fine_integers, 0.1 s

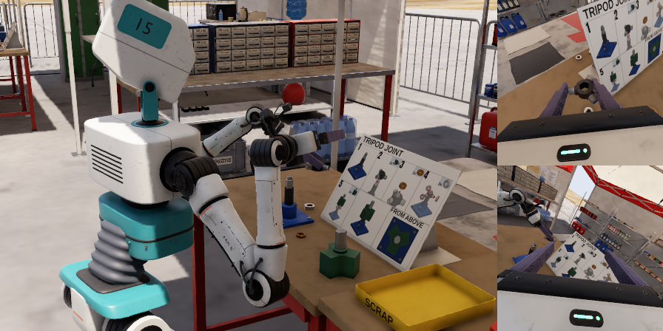R 338 -362 342, 94 31 -13, 33 -87 36, 128. L 636 -105 160, 53 -60 -60, -73 -68 3, 61. Base. Camera -730 -1340 743, 62 72 -31, 76 -65 0
33826,-36235,34249,21973,7777,20539,12800,63570,-10504,15971,23087,-9816,11377,6148,0,0,0

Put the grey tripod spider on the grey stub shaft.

33788,-36244,34245,21972,7767,20531,12800,59509,-10779,18939,23143,-9727,11607,5151,-5,-1,0
